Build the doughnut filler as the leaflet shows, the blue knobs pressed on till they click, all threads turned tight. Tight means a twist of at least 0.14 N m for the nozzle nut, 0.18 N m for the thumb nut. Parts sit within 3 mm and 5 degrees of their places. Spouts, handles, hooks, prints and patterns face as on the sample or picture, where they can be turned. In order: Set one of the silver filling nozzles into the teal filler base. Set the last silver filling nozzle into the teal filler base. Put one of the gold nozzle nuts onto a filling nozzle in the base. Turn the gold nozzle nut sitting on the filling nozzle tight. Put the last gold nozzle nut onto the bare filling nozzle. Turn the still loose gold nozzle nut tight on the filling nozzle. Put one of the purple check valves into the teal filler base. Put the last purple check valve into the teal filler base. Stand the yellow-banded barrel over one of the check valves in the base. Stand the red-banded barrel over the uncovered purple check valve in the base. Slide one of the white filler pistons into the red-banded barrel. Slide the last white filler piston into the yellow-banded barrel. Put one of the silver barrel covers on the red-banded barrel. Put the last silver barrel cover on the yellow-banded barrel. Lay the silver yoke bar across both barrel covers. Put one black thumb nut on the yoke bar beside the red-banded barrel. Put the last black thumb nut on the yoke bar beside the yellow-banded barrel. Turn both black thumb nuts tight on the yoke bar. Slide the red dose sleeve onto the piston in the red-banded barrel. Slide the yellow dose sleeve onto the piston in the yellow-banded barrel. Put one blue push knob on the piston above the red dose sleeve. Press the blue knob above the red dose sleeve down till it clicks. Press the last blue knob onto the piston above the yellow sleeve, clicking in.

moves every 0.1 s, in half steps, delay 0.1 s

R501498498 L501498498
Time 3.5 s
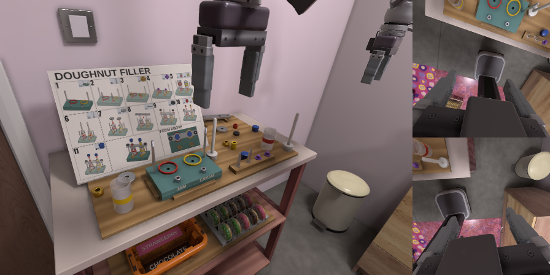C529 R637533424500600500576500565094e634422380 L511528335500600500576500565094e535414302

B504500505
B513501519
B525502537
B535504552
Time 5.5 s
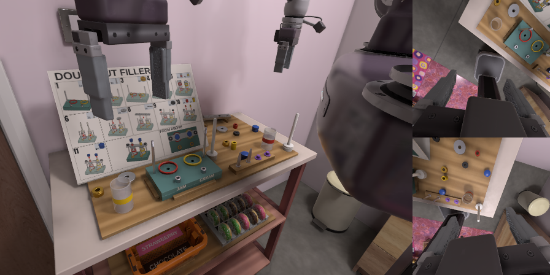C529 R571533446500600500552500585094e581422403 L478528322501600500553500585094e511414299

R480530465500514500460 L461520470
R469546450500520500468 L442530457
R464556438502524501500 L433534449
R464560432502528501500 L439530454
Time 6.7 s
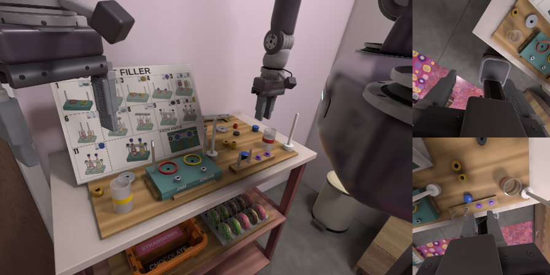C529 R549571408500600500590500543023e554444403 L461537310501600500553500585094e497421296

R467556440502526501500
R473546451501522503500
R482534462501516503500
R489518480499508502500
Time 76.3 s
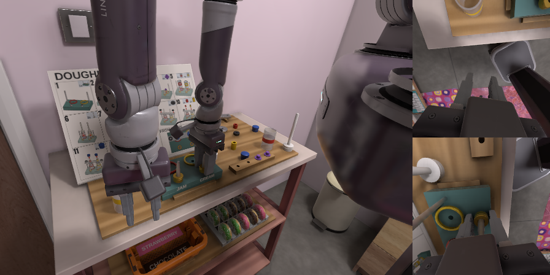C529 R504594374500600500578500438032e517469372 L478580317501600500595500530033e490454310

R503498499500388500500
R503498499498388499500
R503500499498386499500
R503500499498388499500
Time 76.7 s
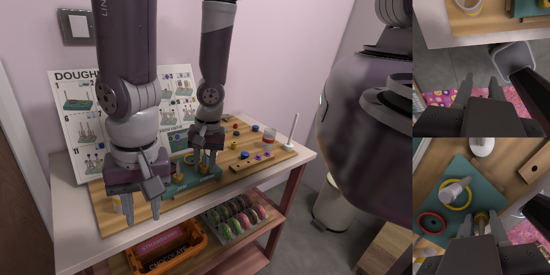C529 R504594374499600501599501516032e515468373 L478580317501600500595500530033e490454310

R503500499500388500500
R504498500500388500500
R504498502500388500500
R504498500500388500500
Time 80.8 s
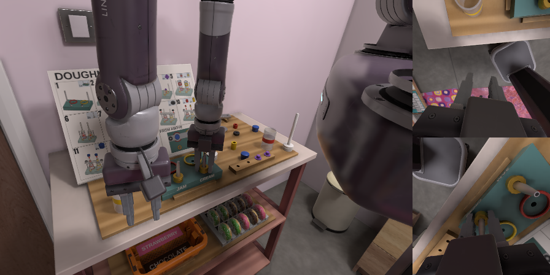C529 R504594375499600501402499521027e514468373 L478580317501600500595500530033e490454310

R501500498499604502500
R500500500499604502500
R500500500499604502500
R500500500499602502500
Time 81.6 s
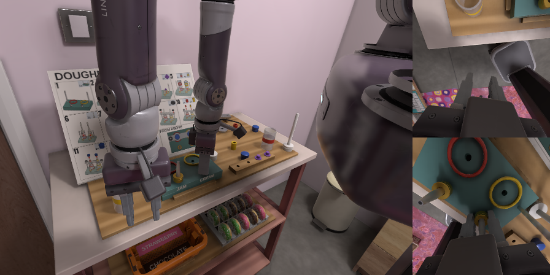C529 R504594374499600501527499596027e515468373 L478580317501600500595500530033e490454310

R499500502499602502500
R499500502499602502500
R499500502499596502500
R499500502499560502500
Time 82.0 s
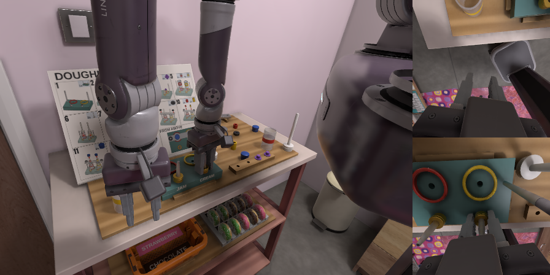C529 R504594374500600501584500554027e515468373 L478580317501600500595500530033e490454310

R500500500499524502500
R500500500
hold
hold
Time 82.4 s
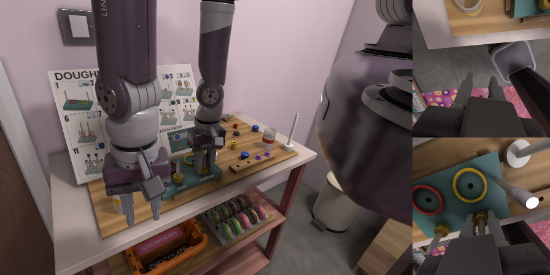C529 R504594374500600500590500544026e515468373 L478580317501600500595500530033e490454310

R500500500499546502500
R500500500499592502500
R500500500499612502500
R500500500499614502500
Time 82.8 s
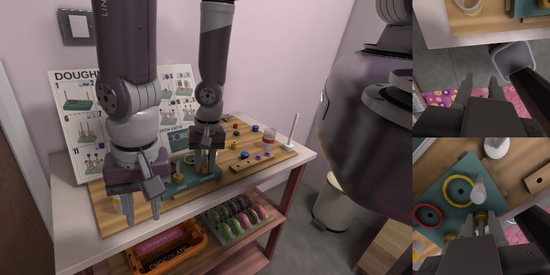C529 R504594374499600500600501493028e515468373 L478580318501600500595500530033e490454310

R500500500499614502500
R500500500499614502500
R500498500499614502500e504500500
R499498502500606500500e504502500
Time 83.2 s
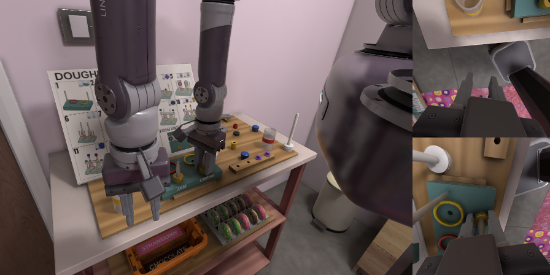C529 R504595374499600499563500422027e515469373 L478580317501600500595499530033e490454310

R499498502502568501500e503502499
R499498502502528501500e513502495
Re515502496
Re512502497
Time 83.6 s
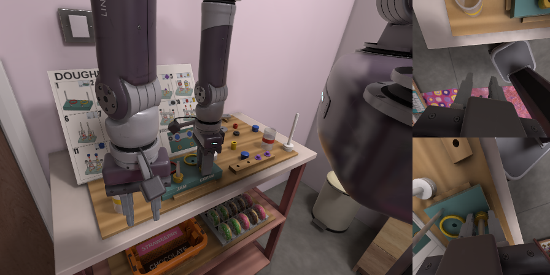C529 R504595374498600500536500407027e516469373 L478580317501600500595499530033e489454310

hold
hold
R499498502500500500510
R499498502500500500506
hold
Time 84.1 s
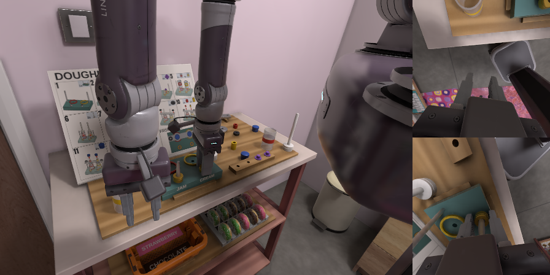C529 R504594374498600500536500407033e515468373 L478580317501600500595499530033e489454310

hold
R505498498500490500500
R503498497500452500500
R503500499502412501500
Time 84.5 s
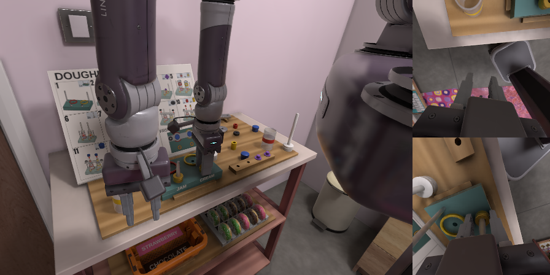C529 R504594374499600500549500413033e515468373 L478580317501600500595500530033e489454310

R503500499502392501500
R503498499500386500500
R503498499500386500500
R503498499502388501500
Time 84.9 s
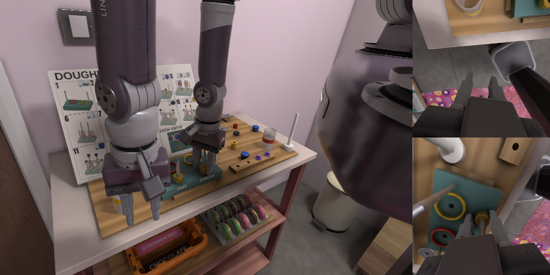C529 R504595374499600500594501465033e515469373 L478580317501600500595499530033e489454310

R503498499502388501500
R502498501501388498500
R502500501501388498500
R502496501500396500500
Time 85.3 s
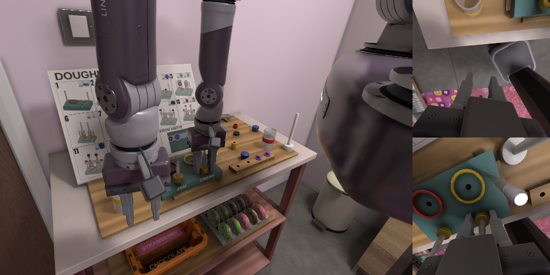C529 R504595374499600500584501555033e516469373 L478580317501600500595499530033e489454310

R503480499500432500500
R503460499
R503438499
R504424500
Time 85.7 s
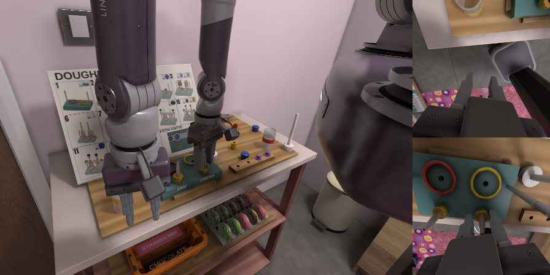C529 R504587374499600501564500577033e516461372 L478580317501600500595499530033e489454310

R512426498
R522436499
R548462499
R571490502500500500492
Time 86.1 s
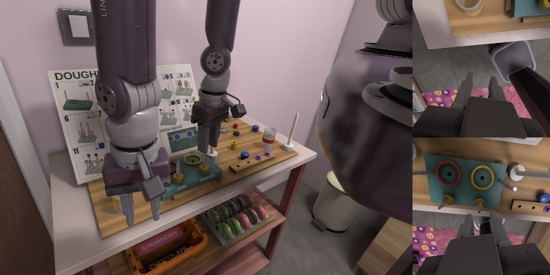C529 R507575374498600500564501577033e519450372 L478580317501600500595499530033e489454310

R580508511
R574516519
R572520525498502499500
R578524536498508499500
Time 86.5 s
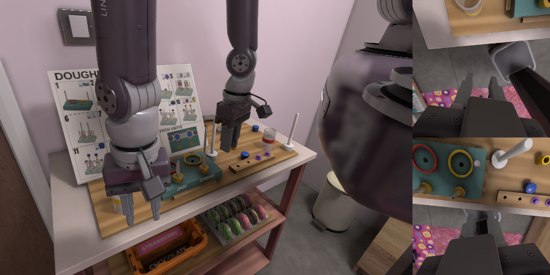C529 R522577377498600500564501577025e521449377 L478580317501600500595499530033e489454310

R583528549500514500500
R584530563503518499500
R580530567503522499500
R576530570501524498500
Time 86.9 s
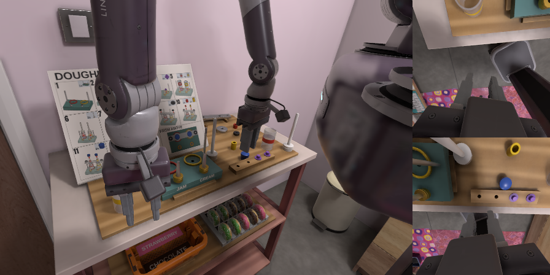C529 R541584391499600500573501569025e529459400 L478580318501600500595499530033e489454310

R575530569500524500500
R573528567502522501500
R571528562503520499500
R560526548503518499500
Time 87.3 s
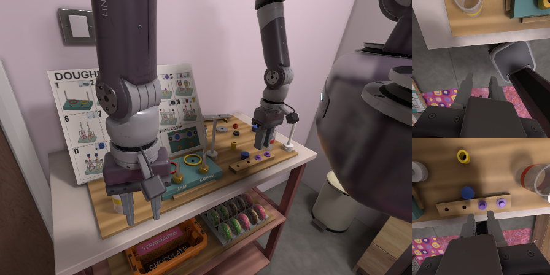C529 R556590405498600500583502556025e547466420 L478580318501600500595500530033e489454310

R544520530501514498500
R522510514
R507502503
hold
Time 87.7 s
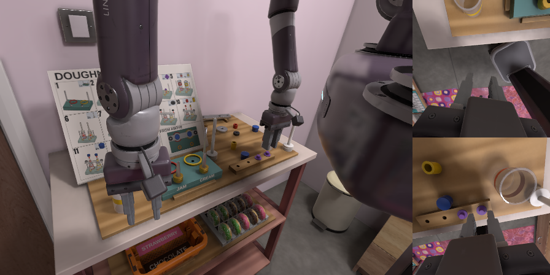C529 R562593410499600500586501551025e554469426 L478580318501600499595500530033e489454310

hold
hold
hold
Re510494472
R498500499
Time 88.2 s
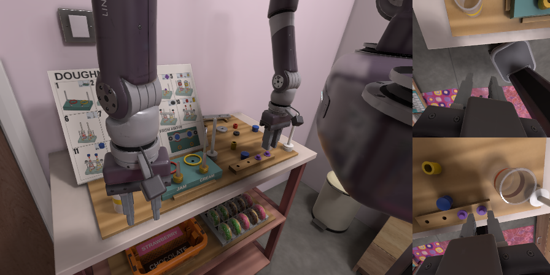C529 R562593410499600500586501551025e554469425 L478580318501600499595500530033e489454310

hold
hold
hold
R503508499
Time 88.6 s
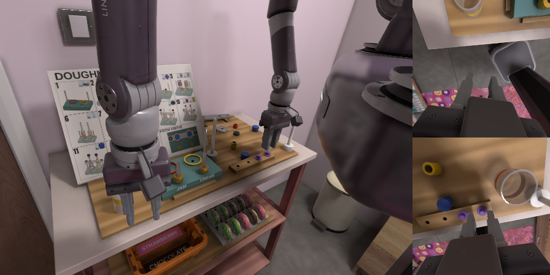C529 R561594410499600500586501551025e554469425 L478580318501600500595500530033e489454310

R503520497501500498500
R503524497
R503524499
R503516499
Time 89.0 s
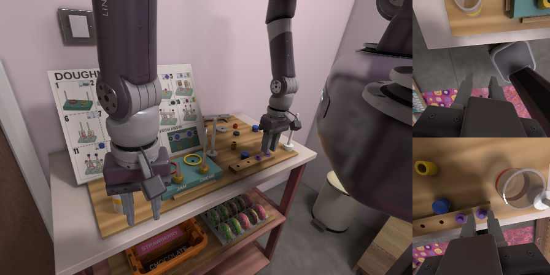C529 R562598410500600500586500551025e553474426 L478580318501600500595500530033e489454310

R501506498
R501500498
hold
R501498498500500500484
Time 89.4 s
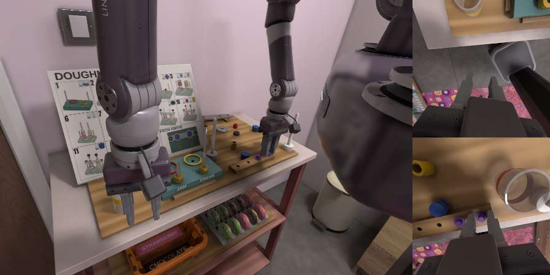C529 R562600410500600500586500551025e553475426 L478580318501600500595500530033e489454310

hold
hold
hold
R501496498502500501497
R501486498502500501497
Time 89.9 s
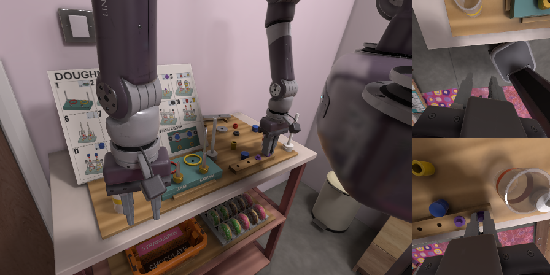C529 R562599410500600500586500551012e553475426 L478580318501600499595500530033e489454310

R500472496500500500504
R490460487500504500500
R479454473500510500500
R458456456500520500500
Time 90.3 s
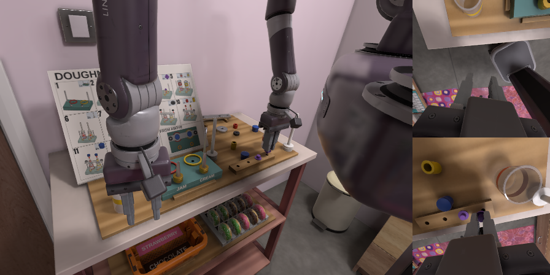C529 R561593408500600501587500549012e552470424 L478580318501600499595500530033e489454310

R440464443500528500500
R426472440499532502500
R416476442497534501500
R410476450497534501500
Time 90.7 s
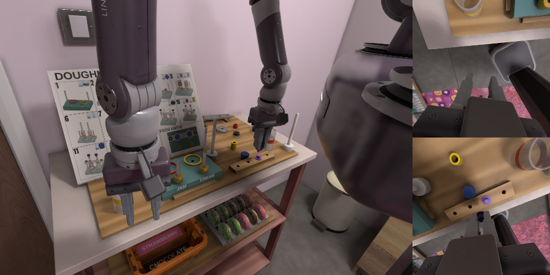C529 R545586395500600501596499528012e533461405 L478580318501600499595500530033e489454310

R406476459499534502500
R405476468499536502500
R405478472497536501500
R399476476499536502500
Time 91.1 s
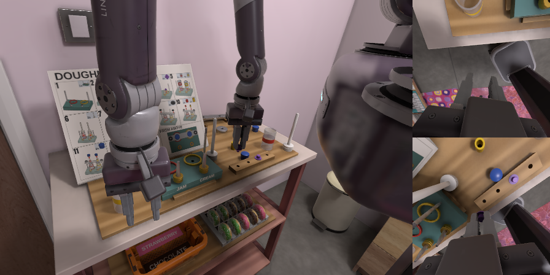C529 R525581387500600501600500502012e524454388 L478580317501600500595500530033e489454310

R402476479499534502500
R400478480499534502500
R398482484499534502500
R400498485502534501500
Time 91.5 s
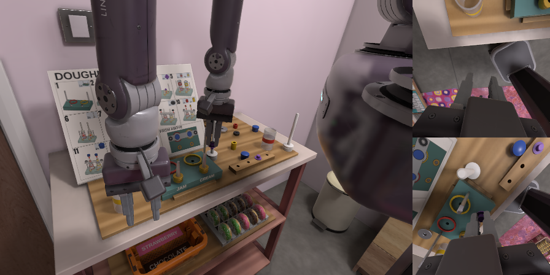C529 R507577383500600500598500481012e521451380 L478580317501600500595500530033e489454310

R406520481500534500500
R411534479499532502500
R418538478498530504500
R437532479500526504500
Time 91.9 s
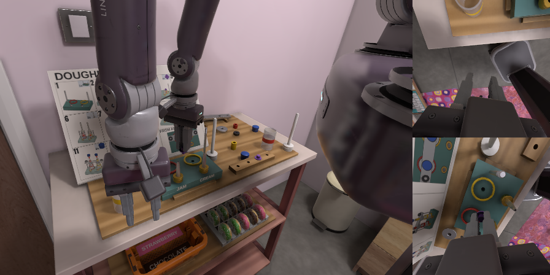C529 R487581379501600500591500458012e516459374 L478580317501600500595500530033e489454310

R454524485501520503500
R476512490499510502500
R493504497
hold
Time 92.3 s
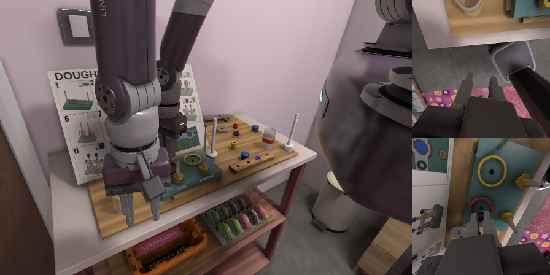C529 R478585376499600500585501448012e514468371 L478580317501600500595499530033e489454310

hold
hold
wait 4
R504510500
R504522500
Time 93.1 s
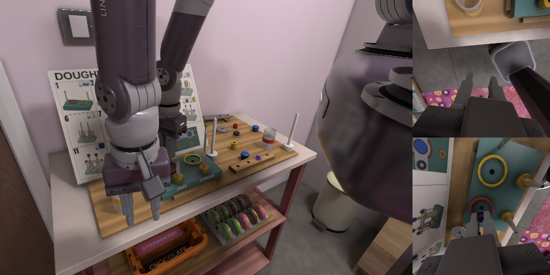C529 R478586376499600500585501448012e513469371 L478580317501600500595499530033e489454310

R504526500
R502522501
R502518501
R502516501
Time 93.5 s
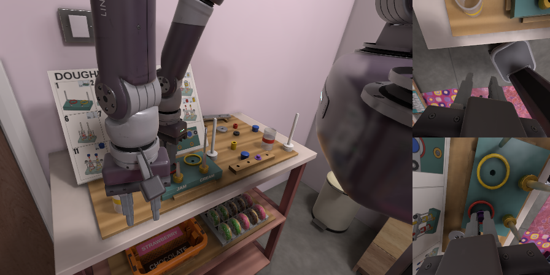C529 R478591376500600500585500448012e513473371 L478580317501600500595499530033e489454310

R502516501
R503516499
R503508499
hold
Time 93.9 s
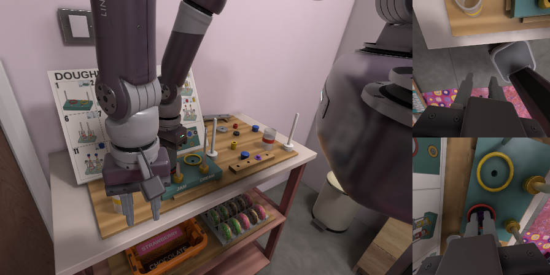C529 R478595376499600500585501448012e513477371 L478580317501600500595499530033e489454310

hold
R502500501500500500510
R502500501500500500504
R504492500
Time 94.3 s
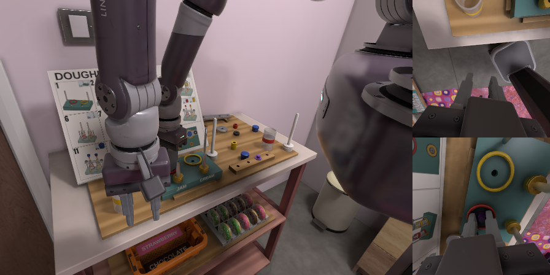C529 R478595376499600500585501448016e513477371 L478580317501600500595499530033e489454310

R503478499
R512462503500496500500
R529450508500486500500
R549444513500476500500
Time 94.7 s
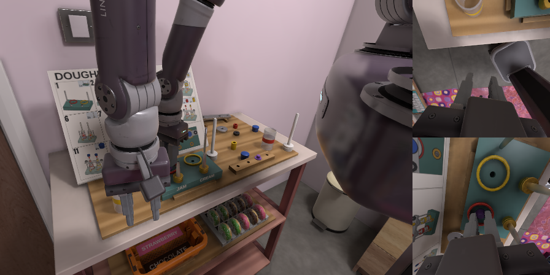C529 R481588377499600500588501452016e514469372 L478580317501600500595499530033e489454310

R563446514501470498500
R572450514501466498509
R577454514501464498500
R578468512499464497500
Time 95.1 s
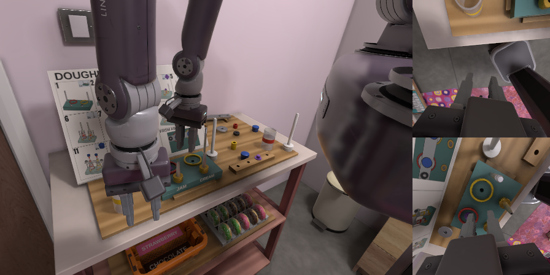C529 R493579379499600501595501470025e517458374 L478580317501600500595499530033e489454310

R577486509499462497500
R577504509500464500500
R577516509500464500500
R575520508500464500500
